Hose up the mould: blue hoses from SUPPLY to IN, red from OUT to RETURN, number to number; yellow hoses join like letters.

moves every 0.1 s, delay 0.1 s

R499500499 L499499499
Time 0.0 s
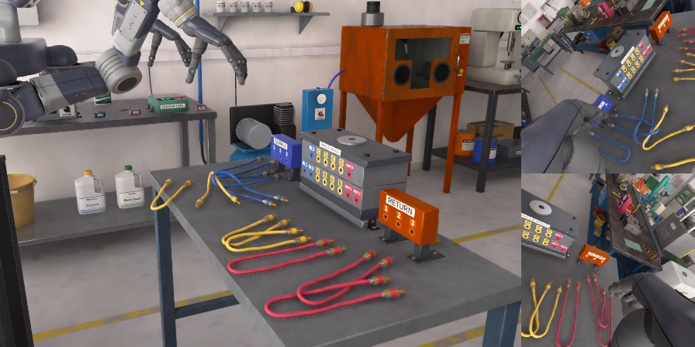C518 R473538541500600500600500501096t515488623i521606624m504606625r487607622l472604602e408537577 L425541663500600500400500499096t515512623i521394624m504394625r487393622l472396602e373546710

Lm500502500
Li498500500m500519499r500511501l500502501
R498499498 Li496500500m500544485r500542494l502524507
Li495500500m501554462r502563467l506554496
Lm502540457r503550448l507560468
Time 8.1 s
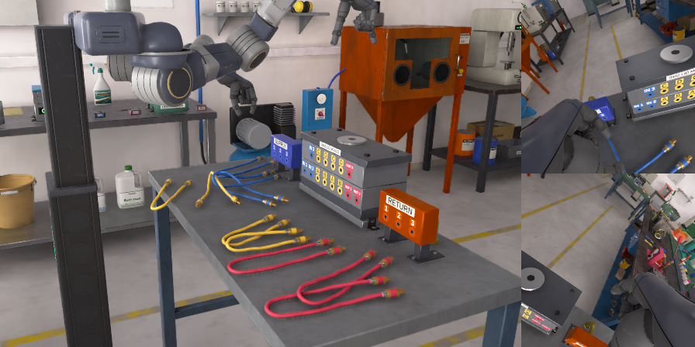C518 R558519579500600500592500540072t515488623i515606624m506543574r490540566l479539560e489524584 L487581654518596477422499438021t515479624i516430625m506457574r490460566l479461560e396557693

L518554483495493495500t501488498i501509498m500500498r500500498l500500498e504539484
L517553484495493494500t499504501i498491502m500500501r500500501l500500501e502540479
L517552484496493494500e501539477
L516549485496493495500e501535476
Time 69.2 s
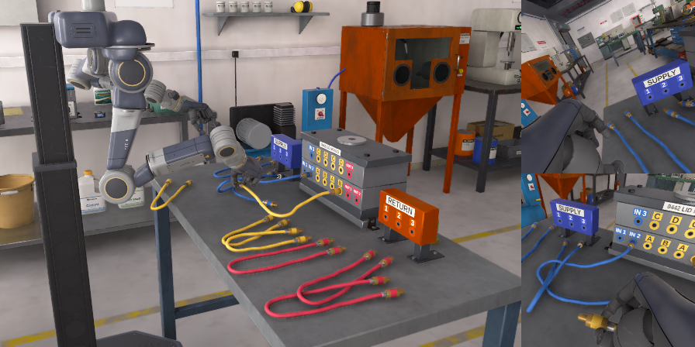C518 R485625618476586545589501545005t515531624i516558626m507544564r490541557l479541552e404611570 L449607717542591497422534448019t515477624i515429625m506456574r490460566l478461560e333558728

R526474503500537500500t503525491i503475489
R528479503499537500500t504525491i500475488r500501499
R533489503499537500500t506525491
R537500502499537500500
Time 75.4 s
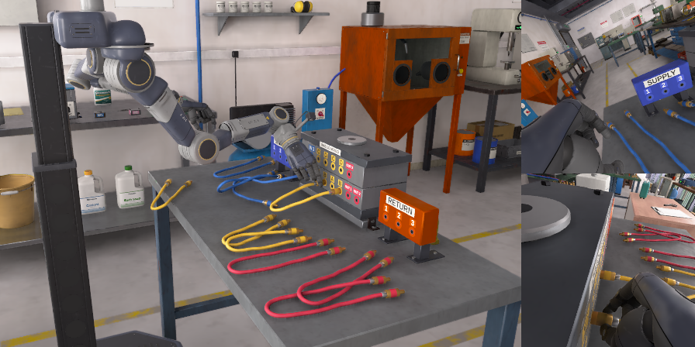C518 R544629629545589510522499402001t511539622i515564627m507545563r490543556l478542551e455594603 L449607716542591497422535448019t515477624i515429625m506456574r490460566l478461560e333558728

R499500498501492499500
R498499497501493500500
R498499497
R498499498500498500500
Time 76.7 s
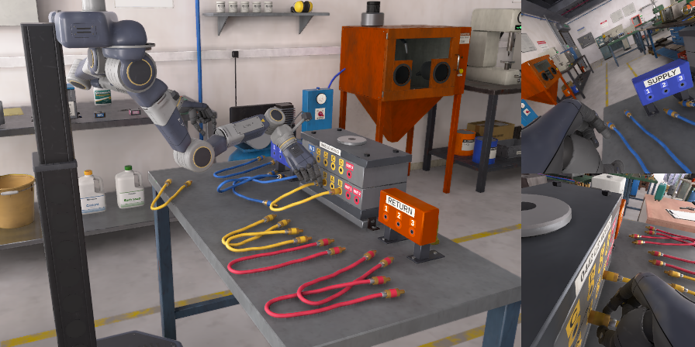C518 R543629629544588515532500405006t514534623i515566627m507545563r490542556l478541551e451599599 L449607717542591497422534448019t515477624i515429625m506456574r490460566l478461560e332558728

Rt501493501i500504499m500499503r500498506l501498503
Rt501495501i500501499m500499507r500500505l501499506
Ri500498500m500499507r500500503l501499505
Rt500499501i500498500m500500506r500500502l500500502
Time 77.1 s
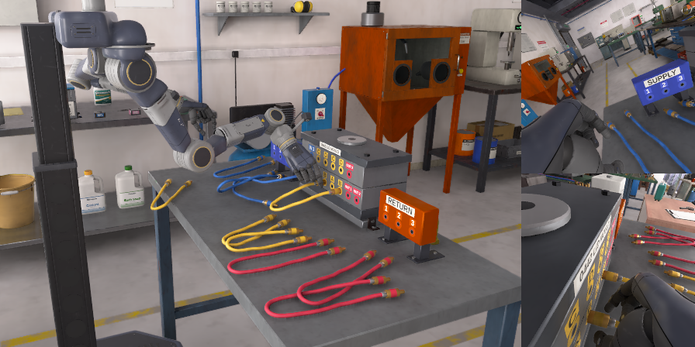C518 R543629629544588515532500405015t515527624i515570625m507544567r490541561l478539555e451599598 L449607717542591497422534448019t515477624i515429625m506456574r490460566l478461560e332558728

R498496498m500500502r500500502l500500502
R494492498m500500502r500500502
R488487500500499500500m499500502r500500502
R482483504500498501500r500500502l501500501
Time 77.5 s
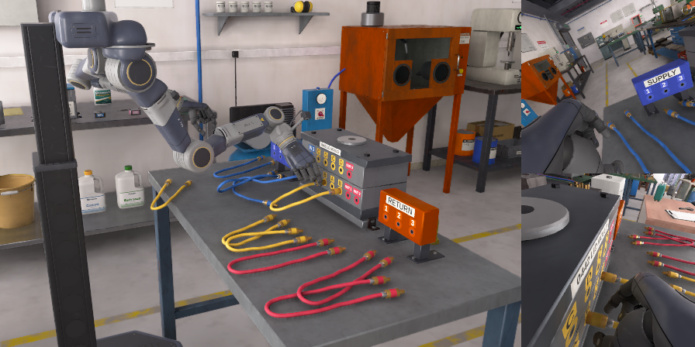C518 R542627628544588515532500405015t515526625i515569626m507543572r490541564l478539558e450599598 L449607717542591497422534448019t515477624i515429625m506456574r490460566l478461560e332558728

R473483515499497503500m500501501
R466485526499495504500
R461489534498493505500
R458494538497492505500r500499501
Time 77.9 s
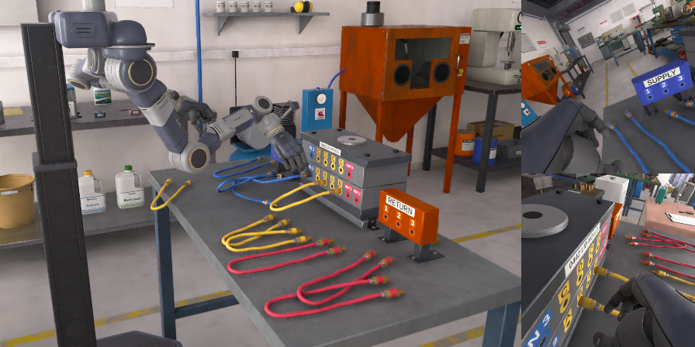C518 R530620635540590516537500407015t515526625i515569626m506543574r490541565l479539559e447600600 L449607717542591497422534448019t515477624i515429625m506456574r490460566l478461560e332558728

R457497539498492505500
R457498539498492506500
R458498539497493506500
R459497538497493505500
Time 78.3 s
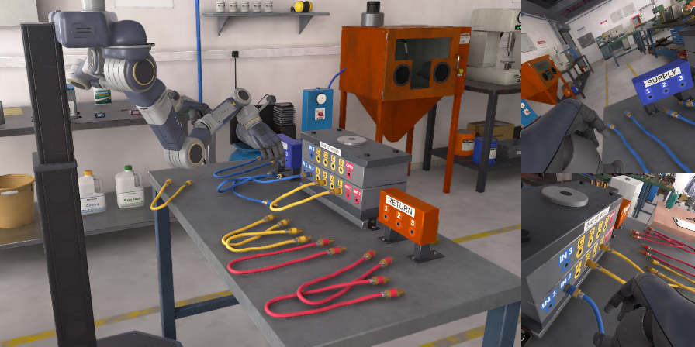C518 R511619653531594517548500412016t515526625i515569626m507544574r490540566l479539559e443599606 L449607717542591497422534448019t515477624i515429625m506456574r490460566l478461560e332558728

R463496534498493504500
R468497529498494504500
R476498521498496503500
R485498513499497502500
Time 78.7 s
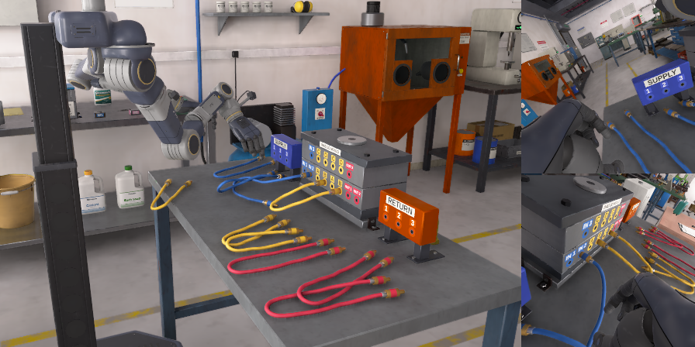C518 R494618669523596515557499418016t515526625i515569626m507544574r490540566l479539559e439595615 L449607717542591497422534448019t515477624i515429625m506456574r490460566l478461560e333558728

R493498505
R498499500
hold
hold
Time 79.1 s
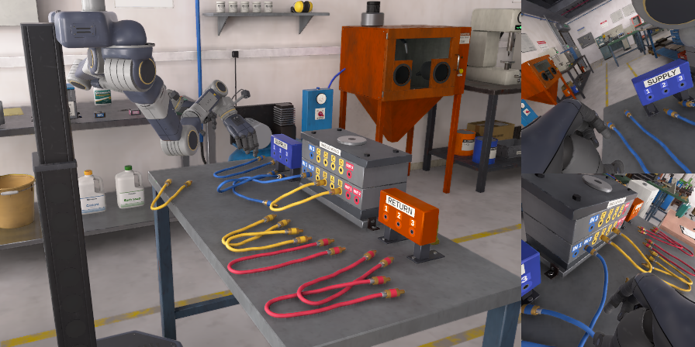C518 R490617673521597515559500419016t515526625i515569626m507544574r490540566l479539559e438593618 L449607717542591497422534448019t515477624i515429625m506456574r490460566l478461560e333558728

B501500500
B508501500
B521504500
B533506501
R505502502500500501500 B539507501
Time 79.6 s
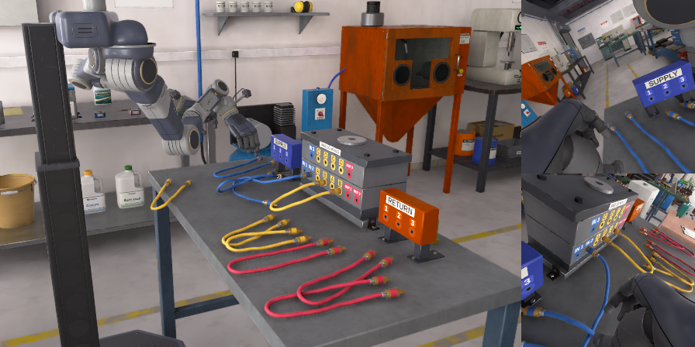C518 R492617674522596515559500419016t515526625i515569626m507544574r490540566l479539559e442593620 L451607718542590497422535448019t515477624i515429625m506456574r490460566l478461560e336558730

B538506501
R501500499 B529505500
B514502500
hold
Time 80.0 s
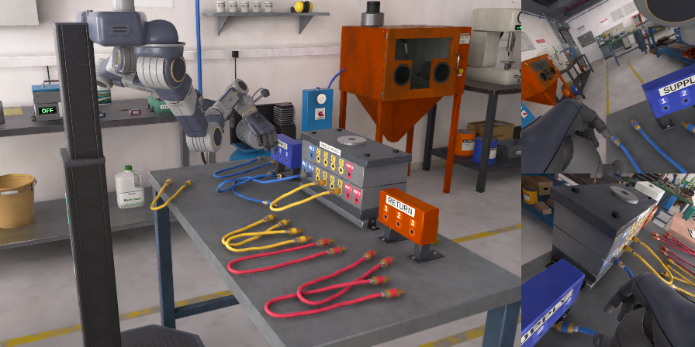C518 R509618685520597515559500419016t515526625i515569626m507544574r490540566l479539559e455593629 L468608729541591496422534448019t515477624i515429625m506456574r490460566l478461560e349558739

hold
hold
hold
hold
